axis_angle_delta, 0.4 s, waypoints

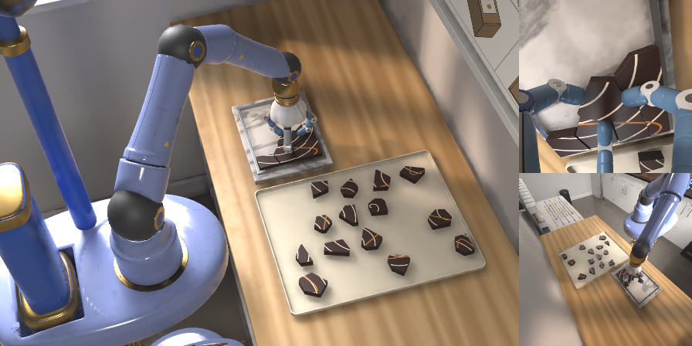R 467 310 872, 1 2 -100, 62 -79 -1, 41, tips 0 -31 133, 24 13 132, -24 13 132. Base. Camera 118 -1040 2428, 12 63 -77, 96 -28 -8

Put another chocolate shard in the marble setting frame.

position: 0.0 0.0 1.0; gripper: 4.4; thumb: 0.0 -0.2 0.2; index: 0.2 0.1 0.0; middle: -0.1 0.1 0.0
base: 0.0 0.0 0.0
